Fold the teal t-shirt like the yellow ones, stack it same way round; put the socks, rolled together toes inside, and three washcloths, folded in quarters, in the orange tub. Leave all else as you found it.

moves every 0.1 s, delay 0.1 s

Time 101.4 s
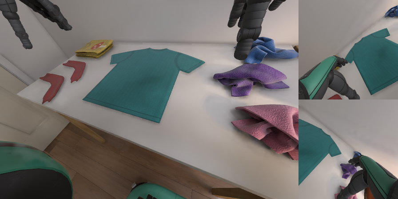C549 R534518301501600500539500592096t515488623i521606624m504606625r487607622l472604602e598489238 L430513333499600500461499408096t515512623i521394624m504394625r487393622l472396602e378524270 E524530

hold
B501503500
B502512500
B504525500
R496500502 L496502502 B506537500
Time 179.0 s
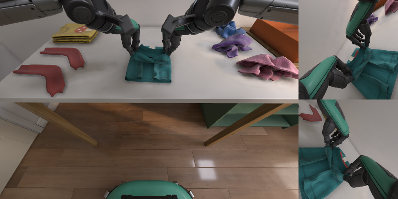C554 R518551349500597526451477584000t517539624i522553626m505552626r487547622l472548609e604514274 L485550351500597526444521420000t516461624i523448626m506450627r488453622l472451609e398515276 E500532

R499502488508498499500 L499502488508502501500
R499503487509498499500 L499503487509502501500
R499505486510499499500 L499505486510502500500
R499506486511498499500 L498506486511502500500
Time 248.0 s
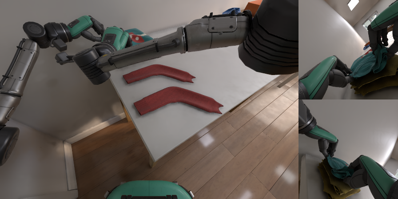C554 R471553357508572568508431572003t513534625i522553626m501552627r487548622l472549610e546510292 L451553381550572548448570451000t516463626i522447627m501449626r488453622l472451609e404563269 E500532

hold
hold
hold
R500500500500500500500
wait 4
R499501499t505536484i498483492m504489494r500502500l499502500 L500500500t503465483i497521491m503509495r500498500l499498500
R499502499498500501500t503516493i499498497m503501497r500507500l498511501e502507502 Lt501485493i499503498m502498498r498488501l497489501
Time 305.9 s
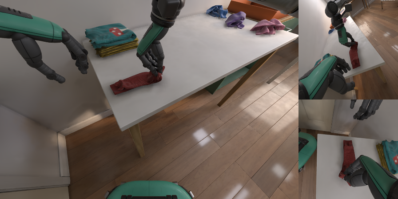C554 R507556327540592494409540514000t514540625i522552626m503551625r487547622l472549609e582512288 L452540306500600500426500432037t515479625i521428625m504427625r488427622l472425609e380543250 E500532

R490501500498495486500 L493499494500497500500
R490501500499495486500 L494500494500498500500
R491501500499495486500 L495500495500498500500
R491502500499495487500 L495500496500498500500
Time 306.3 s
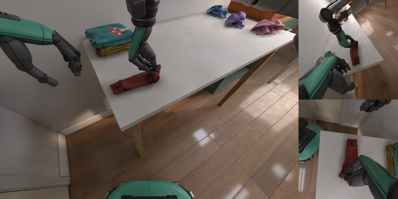C554 R503556327559581496420559506000t514540625i522552626m503551625r487547622l472549609e567509292 L449540303500600500429500430037t515479625i521428625m504427625r488427622l472425609e377541245 E500532

R492503499500495488500e472493500 L495499496500498500500
R492504499500495489500 L496499496500498500500
R493504499501495490500 L497499497500498500500
R494506499501495490500 L497500498
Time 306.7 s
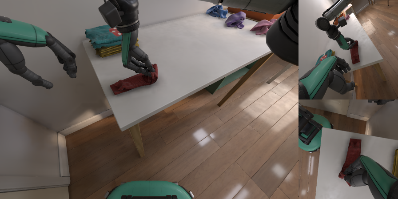C554 R501557327572570499430572501000t514540625i522552626m503551625r487547622l472549609e555507292 L447540302500600500431500428037t515479625i521428625m504427625r488427622l472425609e375539241 E500532

R494506499500496491500 L498500498500499500500
R495505499500497493500 L499500498e498495494
R497502499500498496500 L499499499500499500500e498496496
hold
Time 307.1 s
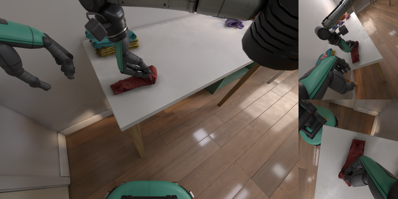C554 R498559327581558505442581496000t514540625i522552626m503551625r487547622l472549609e547508292 L446540301500600500432500426037t515479625i521428625m504427625r488427622l472425609e375538239 E500532

hold
L500500500
hold
hold
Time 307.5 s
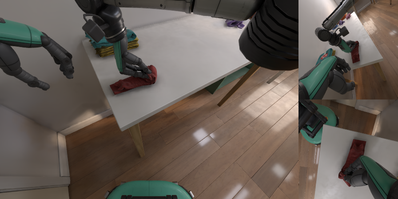C554 R498559327582557505443582496000t514540625i522552626m503551625r487547622l472549609e546508291 L446540301500600500433500426037t515479625i521428625m504427625r488427622l472425609e374537238 E500532

hold
hold
R500501500
hold
hold
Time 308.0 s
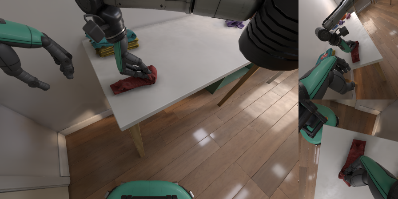C554 R498560327582557505443582496000t514540625i522552626m503551625r487547622l472549609e546508292 L446540301500600500433500426037t515479625i521428625m504427625r488427622l472425609e374537238 E500532

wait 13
R498499500500498500500
R495499499500496500500
R493498499500494500500
R492498499501493500500
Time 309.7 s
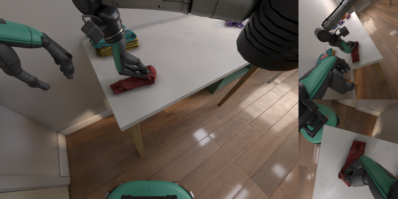C554 R497559327582557508443582494000t514540625i522552626m503551625r487547622l472549609e545508291 L446540301500600500433500426037t515479625i521428625m504427625r488427622l472425609e374537238 E500532

R492500499501492500500
R492501499500491500500
R493502499499492500500
R495501499500494500500
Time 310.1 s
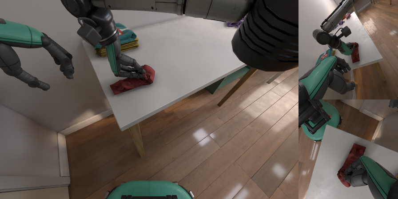C554 R493559327580557519444582487000t514540625i522552626m503551625r487547622l472549609e543508291 L446540301500600500433500426037t515479625i521428625m504427625r488427622l472425609e374537238 E500532

R497501499
hold
R500500500
hold
Rt505536481m501490495
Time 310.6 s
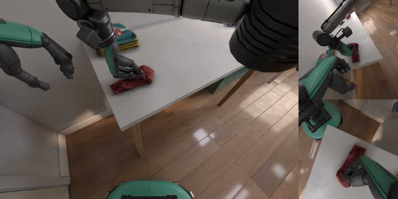C554 R492560327579557522445582485000t514540625i522552626m503551625r487547622l472549609e542508291 L446540301500600500433500426037t515479625i521428625m504427625r488427622l472425609e374537238 E500532

R500499500t504526487i498485493m501496497r500504500l500504500
R499498499499500501500t502506496i499500498m501506499r500512500l499510501
R499497499t501491499i499511499m501512500r500516500l500516501
R499497499500499501500t500488501i498514500m501512501r500512500l500512500
R499497500500499502500t501486501i498512499m500509501r500508500l501506499
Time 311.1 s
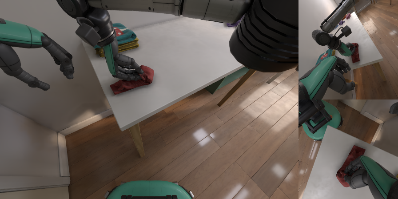C554 R491559327579558521444581484001t514540623i522555626m504557624r487557622l471559610e542508291 L446540301500600500433500426037t515479625i521428625m504427625r488427622l472425609e374537238 E500532

R499498500t500493501i499505500m500503501l501503499
R499498499499500501500t500498500i499500500
R499498499t500501500m500499500l500502500
hold
